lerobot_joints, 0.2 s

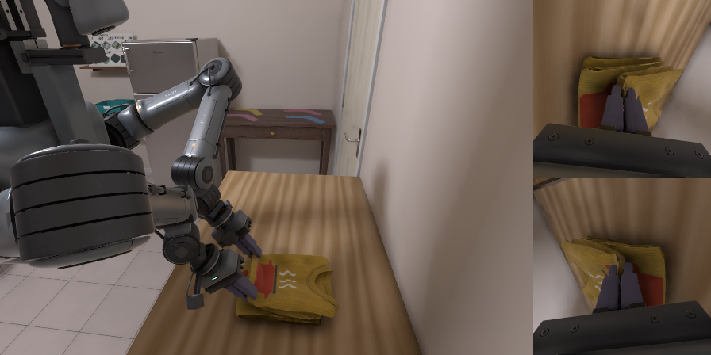R joints 116 17 -124 131 -63 -34 109, 446 -79 85, 61 8 -79, -79 0 -61, 7. L joints 117 10 -124 128 -62 -31 112, 448 51 85, 61 -8 -79, 79 -1 61, 7. Torso joints 491. Base. Camera 514 -516 624, -5 88 -47, 100 5 -2
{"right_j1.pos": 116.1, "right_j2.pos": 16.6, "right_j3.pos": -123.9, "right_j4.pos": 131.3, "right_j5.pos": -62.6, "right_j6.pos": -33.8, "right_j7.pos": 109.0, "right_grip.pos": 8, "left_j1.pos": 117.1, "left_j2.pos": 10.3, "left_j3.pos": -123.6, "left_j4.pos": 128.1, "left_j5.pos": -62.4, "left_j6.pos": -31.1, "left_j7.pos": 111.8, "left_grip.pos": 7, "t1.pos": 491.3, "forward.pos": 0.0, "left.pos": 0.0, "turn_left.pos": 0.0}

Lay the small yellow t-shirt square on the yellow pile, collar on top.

{"right_j1.pos": 115.2, "right_j2.pos": 14.8, "right_j3.pos": -124.5, "right_j4.pos": 132.5, "right_j5.pos": -64.2, "right_j6.pos": -36.5, "right_j7.pos": 112.5, "right_grip.pos": 5, "left_j1.pos": 116.3, "left_j2.pos": 8.6, "left_j3.pos": -124.1, "left_j4.pos": 129.4, "left_j5.pos": -64.0, "left_j6.pos": -33.7, "left_j7.pos": 115.2, "left_grip.pos": 7, "t1.pos": 491.3, "forward.pos": 0.0, "left.pos": 0.1, "turn_left.pos": 0.0}
